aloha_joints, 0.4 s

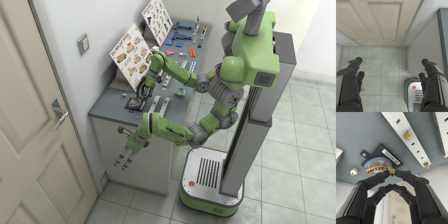R joints -16 -5 49 84 151 127 19, 542 6 84, 33 37 -87, -75 66 0, 7, tips 18 -10 146, 18 12 146, -18 6 146, -18 -5 146. L joints 47 -11 73 78 127 165 163, 443 460 180, 46 0 -89, 0 -100 0, 126, tips 18 74 147, 18 -74 147, -18 -74 147, -18 74 147. Torso joints 620. Base. Camera 134 1037 1085, 16 -68 -71, -97 -26 3
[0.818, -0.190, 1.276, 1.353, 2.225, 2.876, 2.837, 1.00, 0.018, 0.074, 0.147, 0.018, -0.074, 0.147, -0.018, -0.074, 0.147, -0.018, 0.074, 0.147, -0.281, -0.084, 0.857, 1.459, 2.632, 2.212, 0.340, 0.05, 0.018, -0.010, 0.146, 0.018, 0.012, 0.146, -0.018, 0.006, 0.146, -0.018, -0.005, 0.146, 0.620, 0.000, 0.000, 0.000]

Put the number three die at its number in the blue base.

[0.818, -0.190, 1.276, 1.353, 2.225, 2.877, 2.836, 1.00, 0.018, 0.074, 0.147, 0.018, -0.074, 0.147, -0.018, -0.074, 0.147, -0.018, 0.074, 0.147, -0.386, 0.010, 0.784, 1.429, 2.503, 2.102, 0.727, 0.00, 0.018, 0.002, 0.140, 0.018, -0.007, 0.138, -0.018, -0.013, 0.136, -0.018, 0.015, 0.136, 0.620, 0.000, 0.000, 0.000]
